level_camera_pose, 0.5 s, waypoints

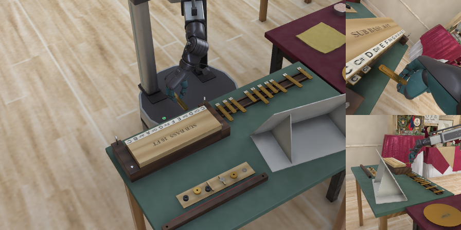R -65 1251 1336, 0 100 1, -87 1 -49, 14, tips 15 34 121, 23 62 122, 6 63 122, -8 28 64, -17 31 56. Base. Camera 1334, -5 71 70, 100 7 0
R484813584500600501413501451014t500500500i500500500m500500500r500500500l500500500 B500500500

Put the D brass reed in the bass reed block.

R485815581500600501413500451000t500512496i499493498m500493497r500501498
